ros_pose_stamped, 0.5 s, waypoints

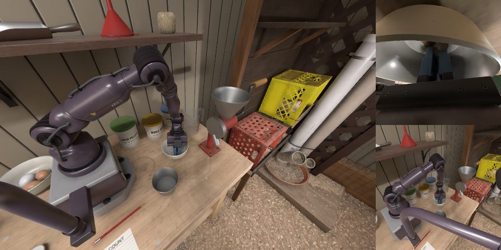R 322 -53 25, -23 -24 -94, 87 -48 -9, 7. Camera 121 -412 537, 47 62 -63, 80 -60 0
pose: {position: {x: 0.3219, y: -0.0533, z: 0.0252}, orientation: {x: 0.846, y: 0.506, z: -0.164, w: 0.045}}
gripper: {position: 0.0073}

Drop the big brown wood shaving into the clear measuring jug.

pose: {position: {x: 0.3166, y: -0.0519, z: 0.0151}, orientation: {x: 0.845, y: 0.506, z: -0.166, w: 0.043}}
gripper: {position: 0.0097}
